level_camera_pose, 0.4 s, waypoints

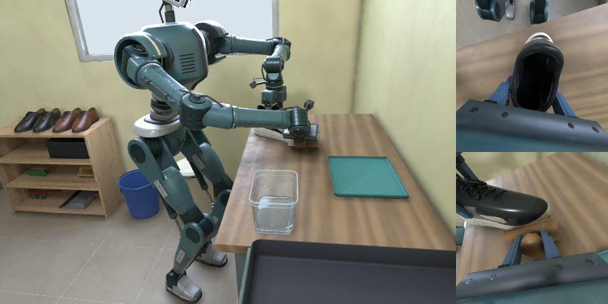R 232 469 1092, 24 61 75, 94 3 -33, 36. L 153 442 1249, 0 100 1, 62 -1 79, 69. Base. Camera 517, -3 42 91, 100 7 0
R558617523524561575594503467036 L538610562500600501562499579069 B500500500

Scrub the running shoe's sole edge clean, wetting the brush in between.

R560617523523562575595503468000 L538611563500600501566499575061
